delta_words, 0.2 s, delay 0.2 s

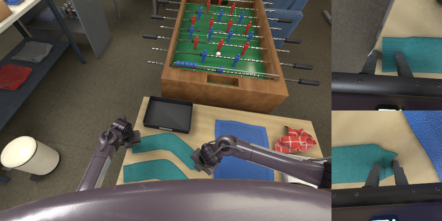R 162 802 180, -3 100 3, 70 5 -71, 26. L -172 803 286, 5 100 1, 99 -5 16, 36. Base. Camera 816, 0 85 53, 100 0 0

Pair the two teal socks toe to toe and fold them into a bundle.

R left 4 down 3 away 6 tipaway 0 close 18 L right 9 down 2 away 1 tipaway 0 close 30 B500500500
